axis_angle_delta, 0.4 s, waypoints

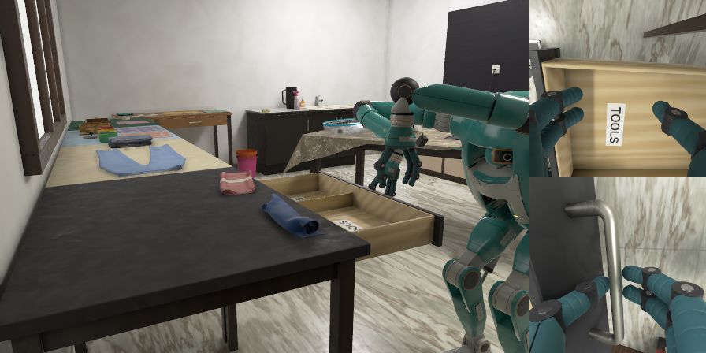R 471 -179 759, 37 -1 -93, -93 0 -37, 12, tips 0 -16 145, 12 13 145, -12 12 146. L 654 109 919, 5 0 -100, 100 1 5, 71, tips 0 45 145, 12 -43 146, -12 -43 146. Base. Camera 1389 912 1188, -39 -89 -24, -91 40 -2

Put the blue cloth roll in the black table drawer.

right position: -1.2 -0.1 3.9; rotation: 0.05 1.00 0.00 4.2; gripper: 3.5; thumb: 0.0 -1.3 0.1; index: 0.0 1.5 0.2; middle: 0.0 1.6 0.1
left position: 0.0 0.0 0.0; gripper: 7.2; thumb: 0.0 0.1 0.0; index: 0.0 0.0 0.0; middle: 0.0 0.0 0.0
